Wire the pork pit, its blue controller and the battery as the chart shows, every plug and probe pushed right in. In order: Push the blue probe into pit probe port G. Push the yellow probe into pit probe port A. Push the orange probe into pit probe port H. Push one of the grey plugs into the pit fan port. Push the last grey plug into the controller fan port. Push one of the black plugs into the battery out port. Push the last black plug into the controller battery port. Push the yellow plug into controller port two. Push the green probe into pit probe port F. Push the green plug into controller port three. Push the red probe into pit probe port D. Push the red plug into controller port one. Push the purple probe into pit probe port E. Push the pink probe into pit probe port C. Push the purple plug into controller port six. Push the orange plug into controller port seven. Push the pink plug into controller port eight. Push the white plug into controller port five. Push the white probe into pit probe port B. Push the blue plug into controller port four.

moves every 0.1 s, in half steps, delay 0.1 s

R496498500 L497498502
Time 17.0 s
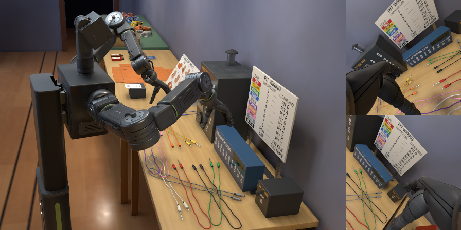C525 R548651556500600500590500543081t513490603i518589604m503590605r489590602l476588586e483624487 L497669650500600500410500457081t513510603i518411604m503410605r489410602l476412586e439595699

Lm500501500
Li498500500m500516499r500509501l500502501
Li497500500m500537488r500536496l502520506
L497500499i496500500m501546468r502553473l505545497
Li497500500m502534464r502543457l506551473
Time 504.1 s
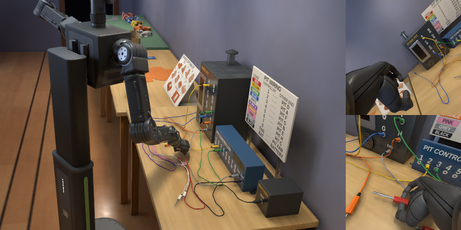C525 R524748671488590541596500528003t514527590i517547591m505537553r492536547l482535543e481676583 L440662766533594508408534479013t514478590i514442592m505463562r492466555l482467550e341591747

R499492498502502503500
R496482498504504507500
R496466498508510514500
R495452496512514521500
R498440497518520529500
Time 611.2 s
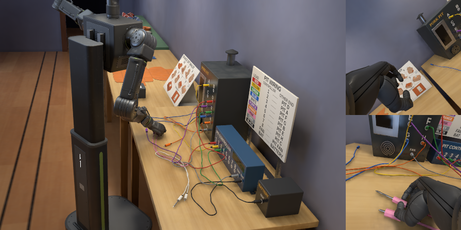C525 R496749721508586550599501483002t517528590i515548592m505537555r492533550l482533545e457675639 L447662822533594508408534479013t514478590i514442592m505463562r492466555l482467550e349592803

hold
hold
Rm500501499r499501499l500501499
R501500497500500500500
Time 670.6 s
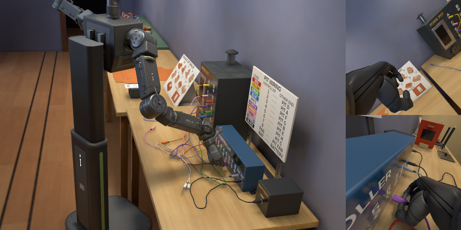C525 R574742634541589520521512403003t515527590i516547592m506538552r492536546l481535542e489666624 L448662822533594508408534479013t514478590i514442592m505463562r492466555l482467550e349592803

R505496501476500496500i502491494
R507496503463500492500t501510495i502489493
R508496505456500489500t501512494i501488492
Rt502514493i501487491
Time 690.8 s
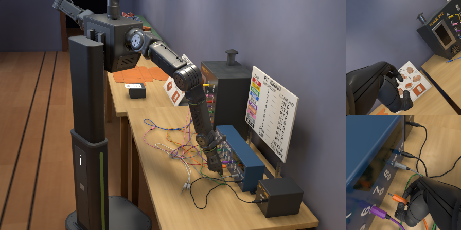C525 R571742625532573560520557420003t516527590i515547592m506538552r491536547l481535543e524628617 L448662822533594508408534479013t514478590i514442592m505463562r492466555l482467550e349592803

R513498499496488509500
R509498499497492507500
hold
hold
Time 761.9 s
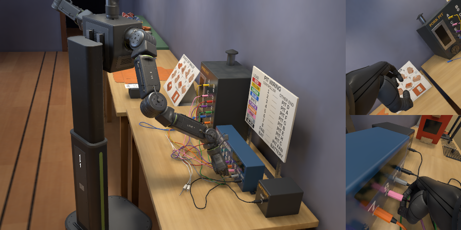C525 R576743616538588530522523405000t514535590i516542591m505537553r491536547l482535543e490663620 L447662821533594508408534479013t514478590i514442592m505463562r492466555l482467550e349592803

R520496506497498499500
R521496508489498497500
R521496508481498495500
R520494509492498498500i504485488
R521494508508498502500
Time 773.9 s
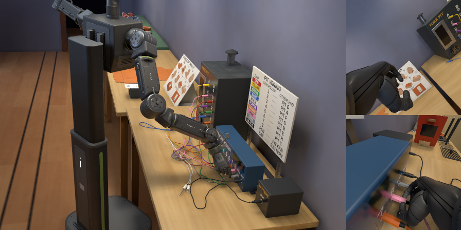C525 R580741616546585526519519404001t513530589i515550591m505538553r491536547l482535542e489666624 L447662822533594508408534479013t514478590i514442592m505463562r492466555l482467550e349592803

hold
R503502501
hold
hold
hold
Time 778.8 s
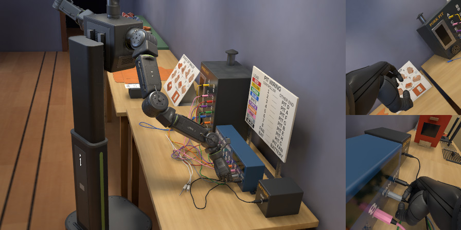C525 R579742606541587528522521405002t515529591i515549592m505537562r492534556l482533550e490662619 L448662822533594508408534479013t514478590i514442592m505463562r492466555l482467550e349592803

Rt500502500i500501500
Rt500503500
Rt500504500i500501500
Rt500500499i500499499
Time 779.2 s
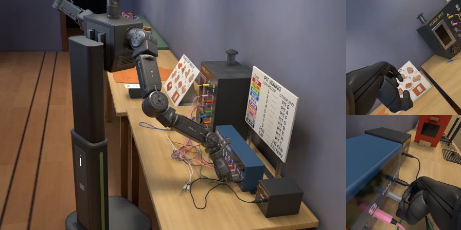C525 R579742606541587528522521405000t514531591i515550592m505537562r492534556l482533550e490662619 L448662822533594508408534479013t514478590i514442592m505463562r492466555l482467550e349592803

Rt500502498i500496498m500500499r500500499l500500499
Rm500500497r500500497l500500498
hold
Rm500500497r500500497l500500498
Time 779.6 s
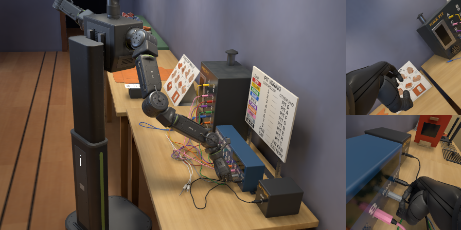C525 R579742606541587528522521405000t514531590i515549591m505537560r492534554l482533549e490662619 L448662822533594508408534479013t514478590i514442592m505463562r492466555l482467550e349592803

Rm500500497l500500498
Rt501503498r499500498
Rm500500498r499500498l500500498
Rt501504498i501496498m500500498
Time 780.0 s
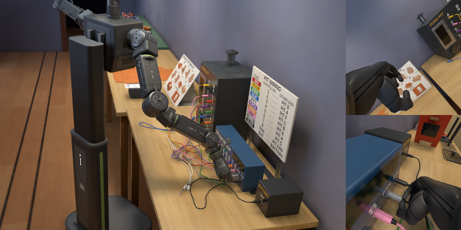C525 R579742606541587528522521405000t515531590i515549591m505537556r491534551l482533546e490662619 L448662822533594508408534479013t514478590i514442592m505463562r492466555l482467550e349592803

Rr500501498l500501498
hold
Rm500501499
Rr500501499l500501499
Rm500500499
Ri501495498m500500499r500501499
R503500501503500501500t501507497i501493497r500501499
R505500501508500502500t501508496i501492496m500500499l500500499
R508500502
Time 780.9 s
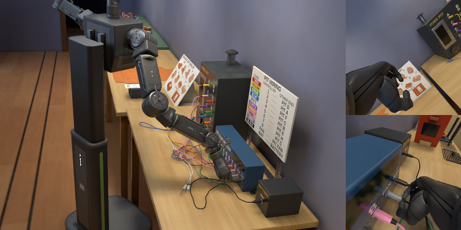C525 R579742606541586529522521405000t515531590i515548591m505538554r492536548l481535544e491661619 L448662822533594508408534479013t514478590i514442592m505463562r492466555l482467550e349592803

R508498502500500500500t502509496i502492496r500500499
R509498504492500498500t502510495i502491495
R509498504486500497500t502510494i502490494
Rt502510494
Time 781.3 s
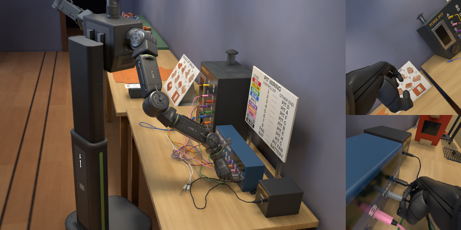C525 R579742606541587528522521405000t514533590i516548591m505537553r492536547l481535543e491662620 L447662822533594508408534479013t514478590i514442592m505463562r492466555l482467550e349592803

R509498504499498498500
R509498504510498501500
R509498504515498502500
hold
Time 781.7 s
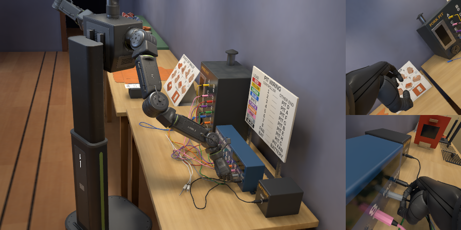C525 R579742606541586528522521405000t514534589i516547590m505537553r492536547l481535543e492661620 L447662822533594508408534479013t514478590i514442592m505463562r492466555l482467550e349592803

R509498504500500500500
R510500505495500499500
hold
hold
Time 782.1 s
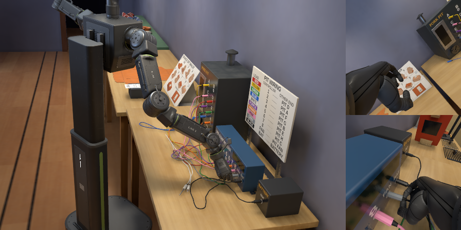C525 R580742606541586529522522405000t514534589i516547590m505537553r492536547l481535543e492662620 L447662822533594508408534479013t514478590i514442592m505463562r492466555l482467550e349592803

hold
hold
R504500502t502507496i501492496
R507498503t501501499i500497499m500499504r500498502l500500502
Rt501494501i499504501m500500505r500499504l501497504
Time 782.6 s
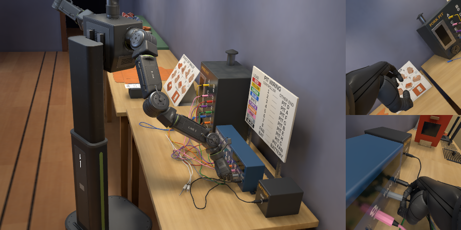C525 R580742606541586529522521405000t514534589i516547590m505537553r492536547l481535543e492662620 L447662822533594508408534479013t514478590i514442592m505463562r492466555l482467550e349592803

R505498504t501492502i499506502m500499505r500499505l501498506
R504496502t501493502i499507502m500500503r500499504
R501494502t501495501m500500502r500500502
R497486499t500498500i499503500m500500504r500500502l500500502
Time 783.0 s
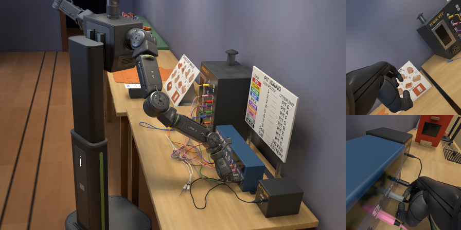C525 R580742607541586529522521405006t515526591i515553592m505536559r492534553l482533549e492662620 L448662822533594508408534479013t514478590i514442592m505463562r492466555l482467550e349592803

R495478499t500498500i500504500
R493468497i500502500r500500502
R492464498i500500499
R495472499i500499500
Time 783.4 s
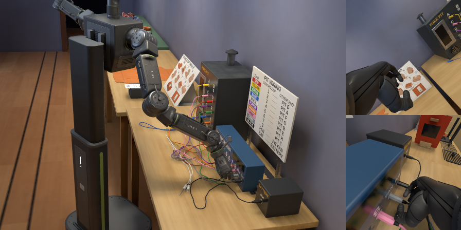C525 R580738606541586529522521405010t515523591i514557592m505536562r492534555l482533550e489660617 L448662822533594508408534479013t514478590i514442592m505463562r492466555l482467550e349592803

hold
hold
hold
hold
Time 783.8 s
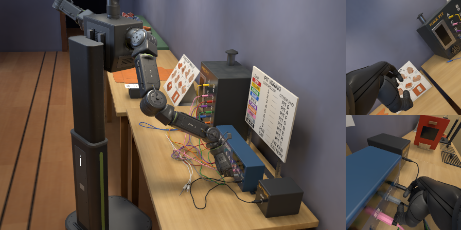C525 R579736606541586529522521405010t515523591i514556592m505536562r492534555l482533550e489659616 L448662822533594508408534479013t514478590i514442592m505463562r492466555l482467550e349592803

R497496499498492504500
R495492499498484508500
R490486495496470516500
R483484492496456524500
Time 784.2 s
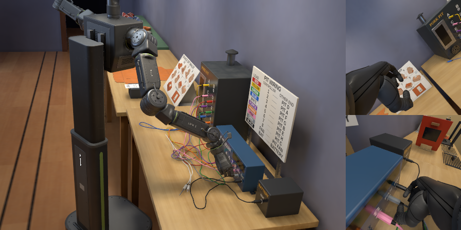C525 R578735606536588531528521406010t515523591i514556592m505536562r492534555l482533550e489656614 L448662822533594508408534479013t514478590i514442592m505463562r492466555l482467550e349592803

R478482487496446528500
R472482484498440532500e540408455
R468482482498436532500
R465482481497436530500e533428473
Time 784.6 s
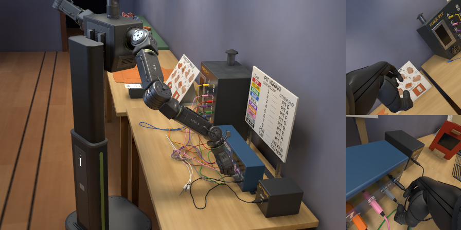C525 R574732604510593536553526419010t515523591i514556592m505536562r492534555l482533550e495643607 L448662822533594508408534479013t514478590i514442592m505463562r492466555l482467550e349592803

R464484482499436529500e514460484
R464486482499436526500t500498500i500501500e505482492
R462488483501434525500
R459490483502434522500i500502500
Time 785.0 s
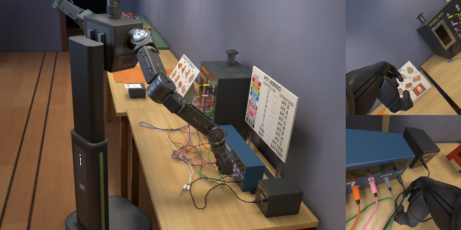C525 R567730601482592534574535442012t514522591i514556592m505536562r492534555l482533550e496637605 L448662822533594508408534479013t514478590i514442592m505463562r492466555l482467550e349592803

R457490484504432521500
R456490485504432521500
R454492486504430521500
R454492486503430520500
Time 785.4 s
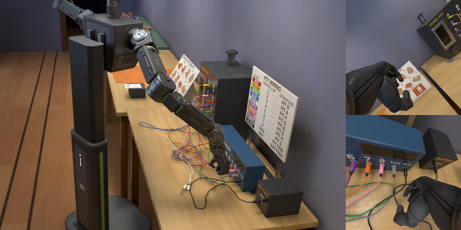C525 R559729598460588524585546473013t514521591i514558592m505536562r492534555l482533550e496637605 L448662822533594508408534479013t514478590i514442592m505463562r492466555l482467550e349592803

R453494489504430518500
R451494488506430517500
R450496491508430516500
R450498491508430516500
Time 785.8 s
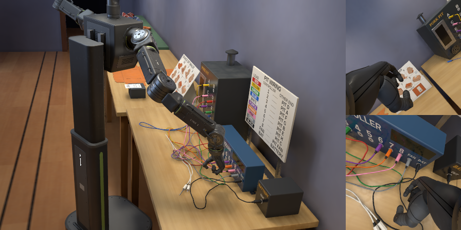C525 R551728595445583507584554509013t514521591i514558592m505536562r492534555l482533550e497637605 L448662822533594508408534479013t514478590i514442592m505463562r492466555l482467550e349592803

R451498492509430515500
R449500493509430515500
R447502494511430514500
R449504496510430513500
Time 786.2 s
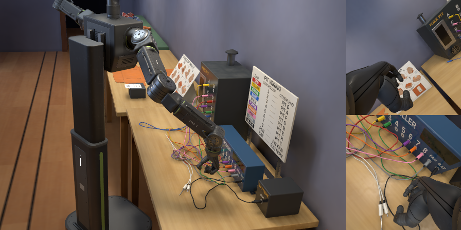C525 R542728594439579488568559543013t514521591i514558592m505536562r492534555l482533550e496638605 L448662822533594508408534479013t514478590i514442592m505463562r492466555l482467550e349592803

R450504498512430512500e498494497
R450506498513430513500e501494497
R450506498513430513500e501494497
R451508500514430512500
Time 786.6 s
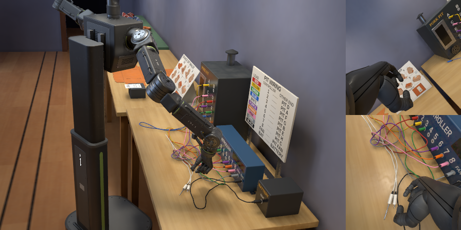C525 R534729592443576469541559569013t514521591i514558592m505536562r492534555l482533550e496637605 L448662822533594508408534479013t514478590i514442592m505463562r492466555l482467550e349592803

R453508500514430512500
R454510502516432514500
R457510503517432513500
R459510502517432513500
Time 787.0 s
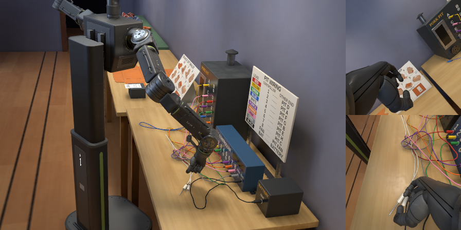C525 R527730592453576454506554584013t514521591i514558592m505536562r492534555l482533550e495637604 L448662822533594508408534479013t514478590i514442592m505463562r492466555l482467550e349592803

R463510504518432515500
R464510503518432515500
R468510505518434515500
R470512504518434515500e513496502
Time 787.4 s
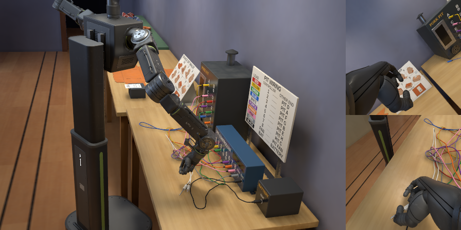C525 R522732592467578446469545584013t514521591i514558592m505536562r492534555l482533550e495637604 L448662822533594508408534479013t514478590i514442592m505463562r492466555l482467550e349592803

R474512504519434516500e525488503
R478510502519434516500e531486505
R482510501520434518500e532488506
R485510502519434519500e534490510
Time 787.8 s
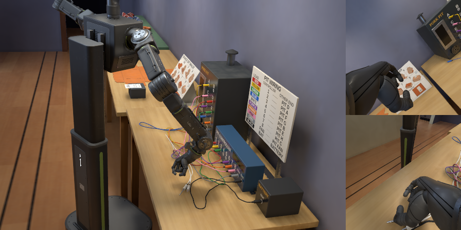C525 R518734593480581445436532570013t514521591i514558592m505536562r492534555l482533550e499635605 L448662822533594508408534479013t514478590i514442592m505463562r492466555l482467550e349592803

R487512501519434519500e538492512
R491512501519434519500e542492515
R494512501520434521500e538498517
R497514499521436523500e535502519
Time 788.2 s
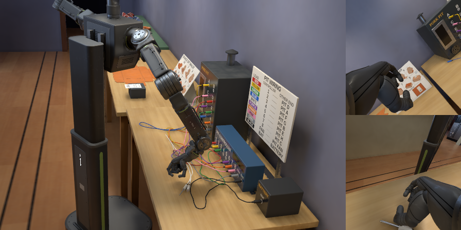C525 R517737593492585448411517542013t514521591i514558592m505536562r492534555l482533550e506634607 L448662822533594508408534479013t514478590i514442592m505463562r492466555l482467550e349592803

R499516498520438521500e527510517
R500516496517442520500
R498514497515452517500
R499512498510464513500
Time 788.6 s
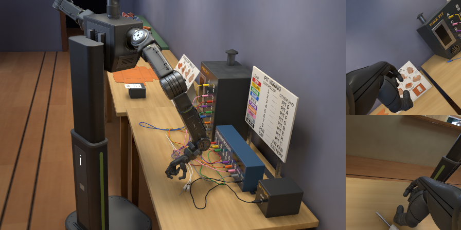C525 R517740593497590456401503511013t514521591i514558592m505536562r492534555l482533550e509636610 L448662822533594508408534479013t514478590i514442592m505463562r492466555l482467550e349592803

hold
R500504500502490503500
hold
hold
